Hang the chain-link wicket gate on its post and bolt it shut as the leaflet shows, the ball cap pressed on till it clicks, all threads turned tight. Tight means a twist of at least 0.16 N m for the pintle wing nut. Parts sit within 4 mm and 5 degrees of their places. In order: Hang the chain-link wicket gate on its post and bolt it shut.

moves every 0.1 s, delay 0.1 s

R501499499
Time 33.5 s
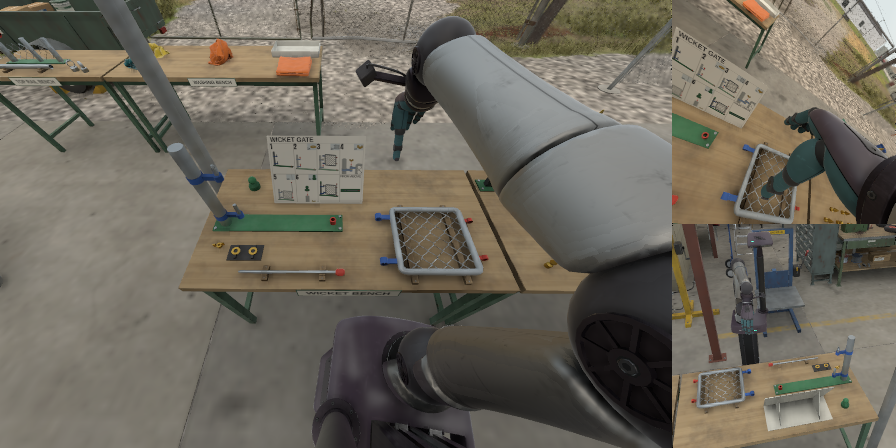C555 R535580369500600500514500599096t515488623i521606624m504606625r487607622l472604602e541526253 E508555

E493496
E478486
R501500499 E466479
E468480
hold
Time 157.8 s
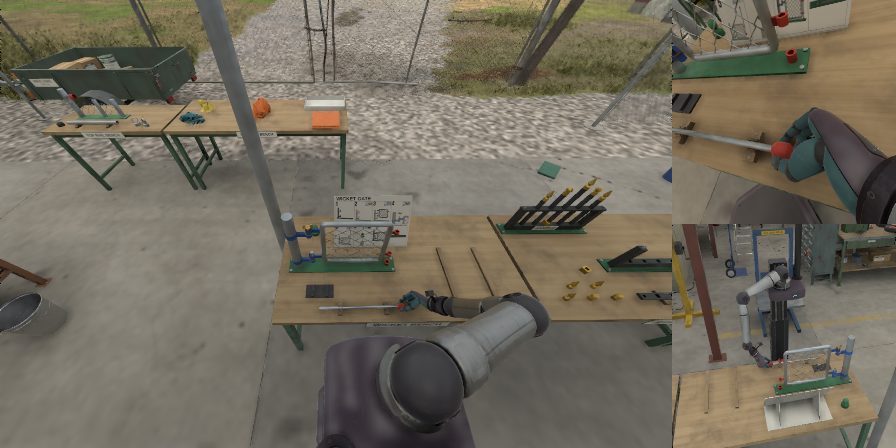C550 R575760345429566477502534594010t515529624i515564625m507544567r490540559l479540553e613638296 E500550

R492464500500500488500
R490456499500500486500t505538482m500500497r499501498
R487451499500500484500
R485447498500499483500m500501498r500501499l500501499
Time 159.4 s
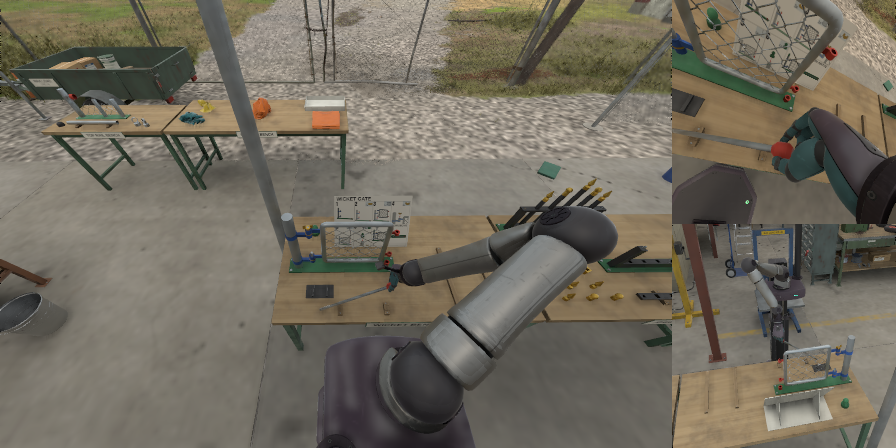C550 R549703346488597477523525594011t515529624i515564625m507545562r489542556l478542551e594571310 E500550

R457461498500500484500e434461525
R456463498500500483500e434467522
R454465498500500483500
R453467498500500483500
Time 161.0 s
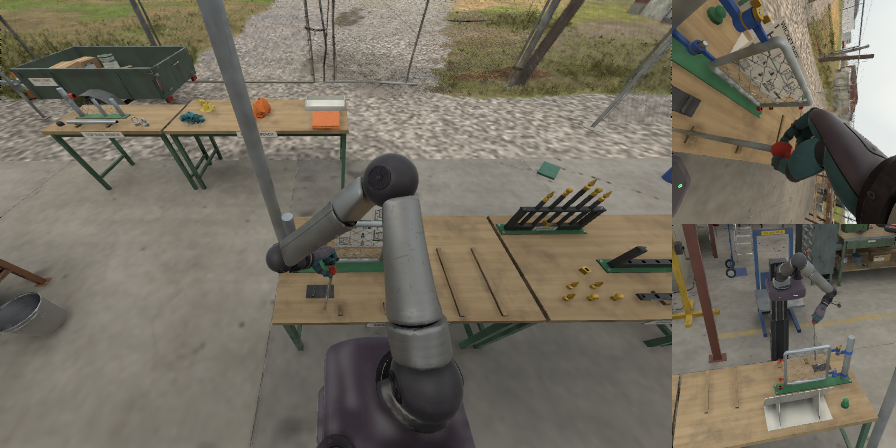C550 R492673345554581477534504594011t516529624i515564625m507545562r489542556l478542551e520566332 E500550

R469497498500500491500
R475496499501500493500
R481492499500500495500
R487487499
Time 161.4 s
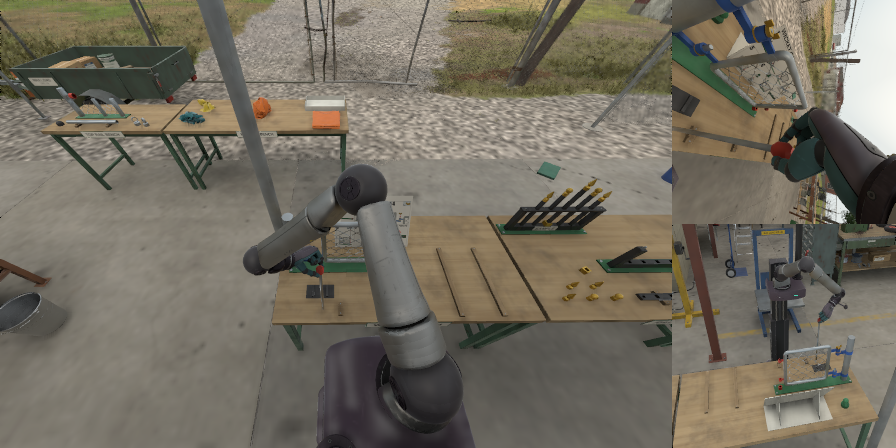C550 R484673345561576477534501594011t516529624i515564625m507545562r489542556l478542551e511571332 E500550

R492481499500500498500
R496476499
R499473499
R501471499
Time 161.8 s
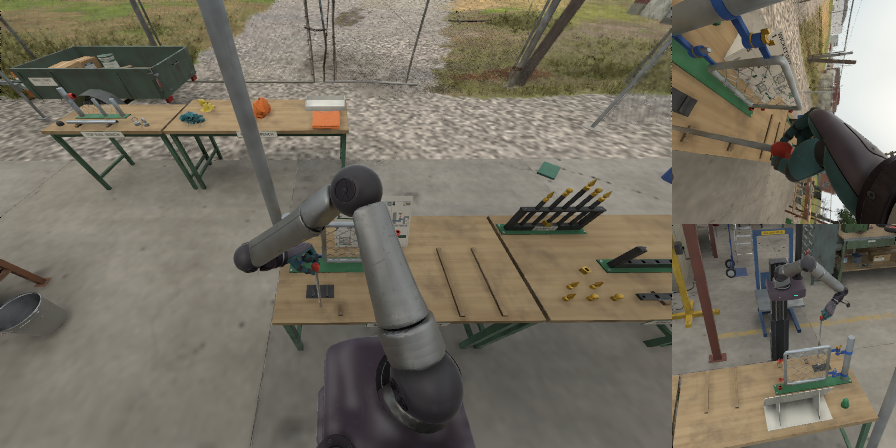C550 R481667345562575477534501594011t516529624i515564625m507545562r489542556l478542551e509570331 E500550

R502472499e502480486
R501474499e500479484
R501478498
R501483498
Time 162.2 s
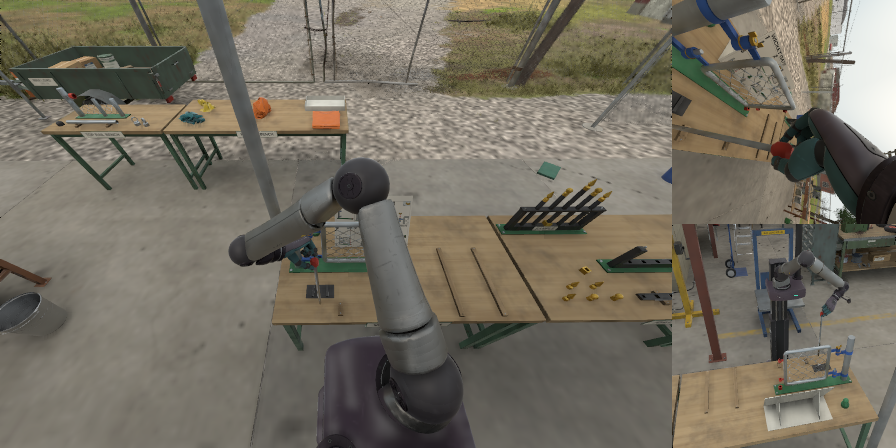C550 R480658345562575477534500594011t516529624i515564625m507545562r489542556l478542551e510562326 E500550

R501489499
hold
hold
hold
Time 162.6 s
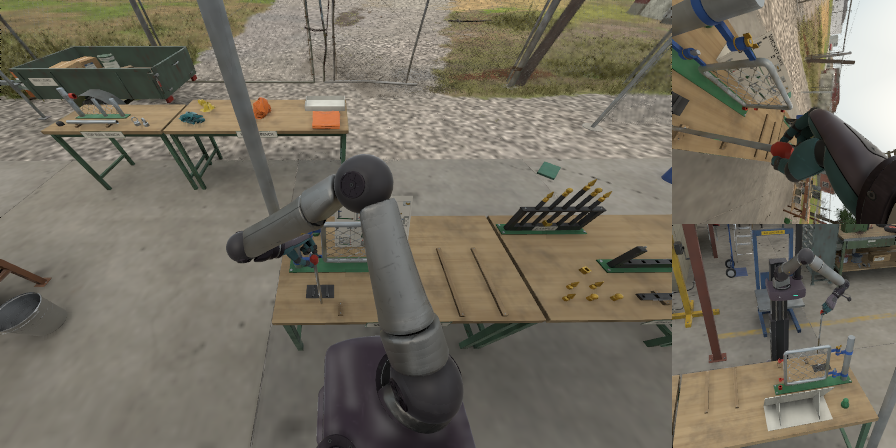C550 R480656345562575477534501594011t516529624i515564625m507545562r489542556l478542551e511561325 E500550

R501498498
Rt502538481r500501500
hold
hold
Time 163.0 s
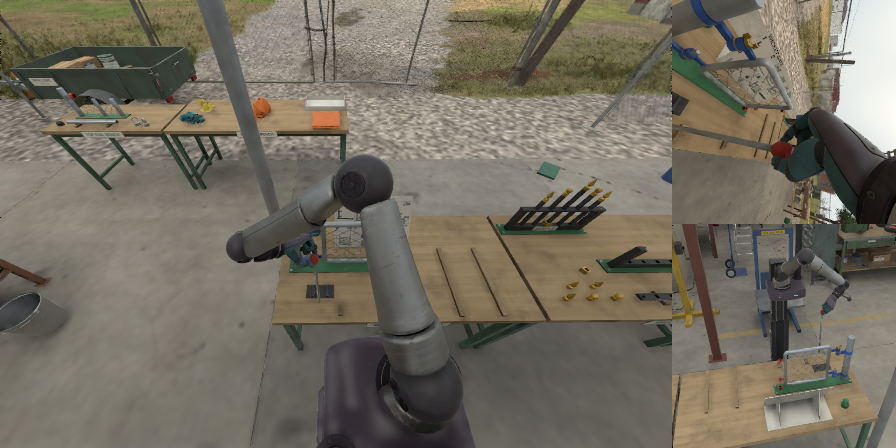C550 R480656345562575477534501594011t516529624i515564625m507545562r490543556l478542551e511561325 E500550

R502498498
R503498498
hold
hold
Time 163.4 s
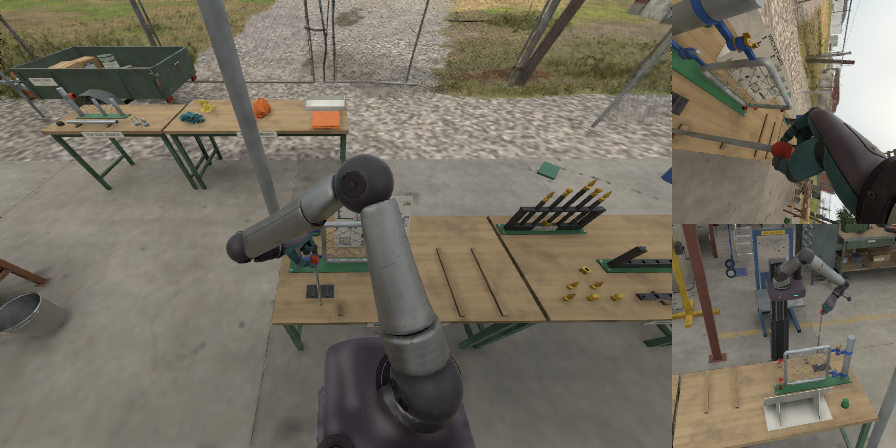C550 R481656345562575477534501594011t515529624i515564625m507545562r490543556l478542551e511560324 E500550

hold
R501499499
B501494500
B504482501
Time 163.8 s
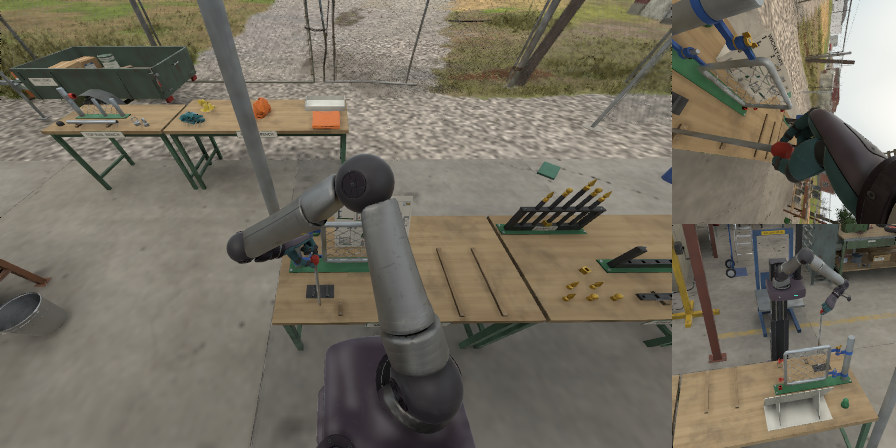C550 R481656345562575477534501594011t515529624i515564625m507545562r490543556l478542551e512560325 E500550

B508467501
R506498500500500500500 B511454502
B513444502
B514440502
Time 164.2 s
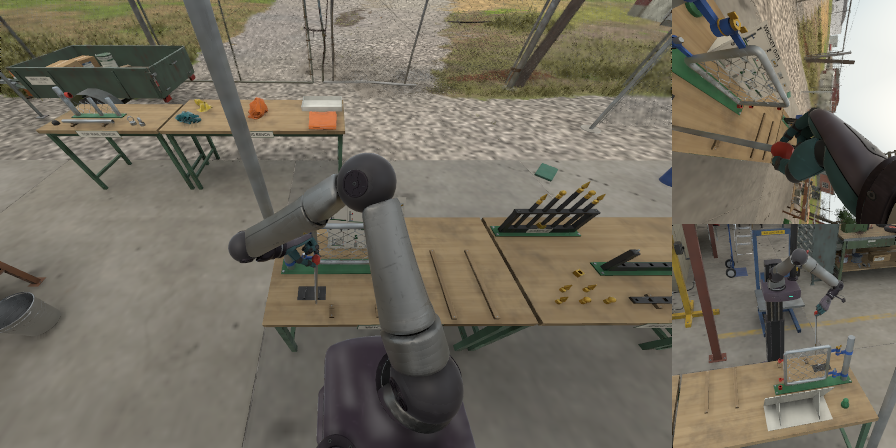C550 R482656345563574477534501594011t515529624i515564625m507545562r490543556l478542551e513560325 E500550

B513441502
B512447502
B510456502
B508468502
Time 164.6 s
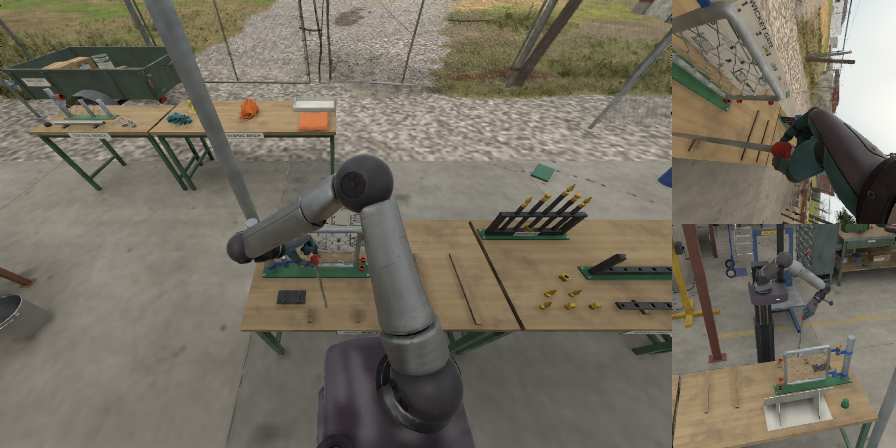C550 R480656345563574477534501594011t515529624i515564625m507545562r490543556l478542551e510561324 E500550

B504483501
hold
hold
hold
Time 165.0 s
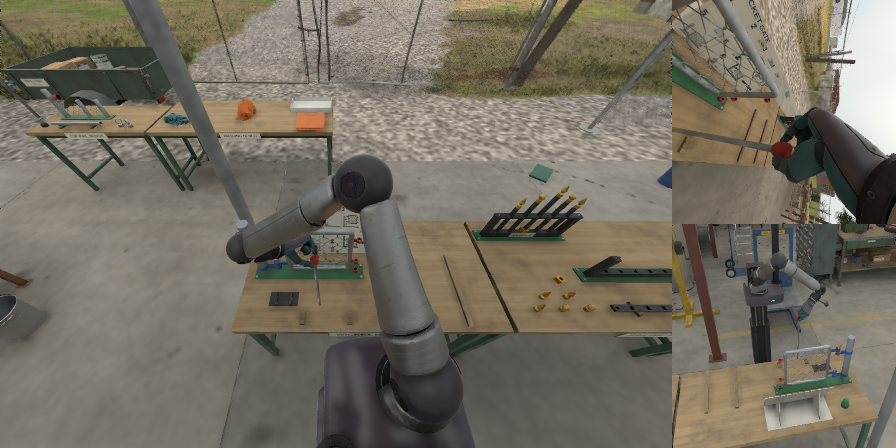C550 R481656345563574477534500594011t515529624i515564625m507545562r490543556l478542551e511561324 E500550

hold
hold
hold
hold
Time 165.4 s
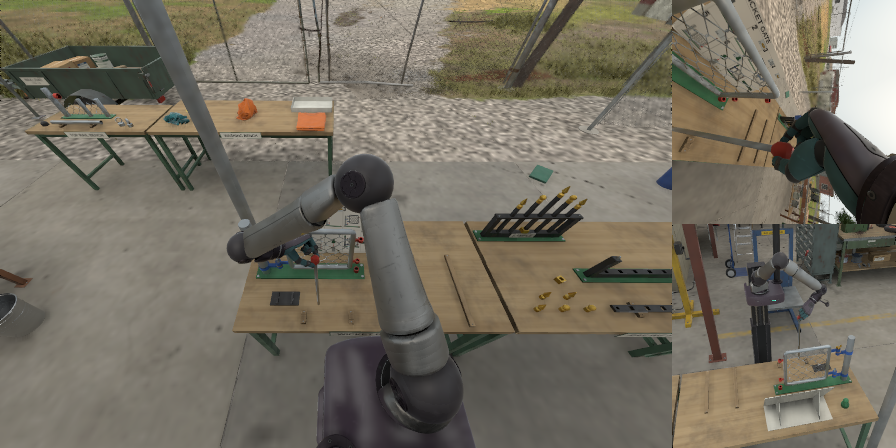C550 R481656345563574477534501594011t515529624i515564625m507545562r490543556l478542551e511561324 E500550

hold
hold
hold
hold
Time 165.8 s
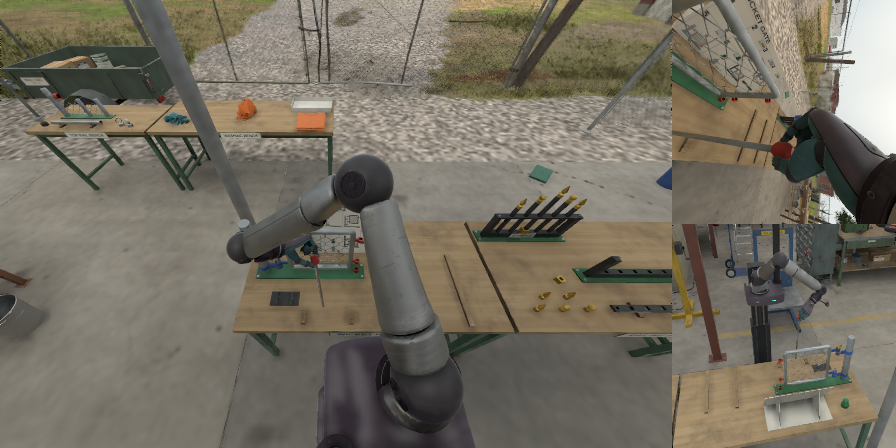C550 R481656345563574477534500594011t515529624i515564625m507545562r490543556l478542551e511561325 E500550

R502496499
R503493500
R505487501
R508482502500499500500
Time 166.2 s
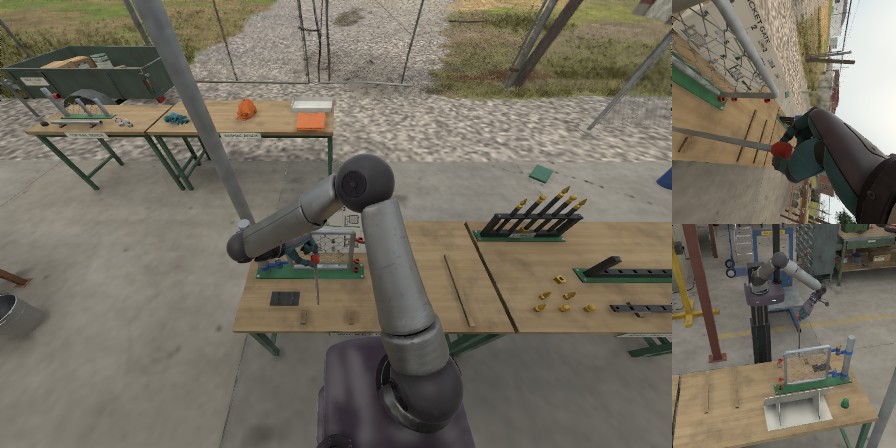C550 R481655345563574477534500594011t515529624i515564625m507545562r490543556l478542551e512560324 E500550

R511476503500498500500
R515471505500496500500
R519466507500495500500
R522462509500494500500
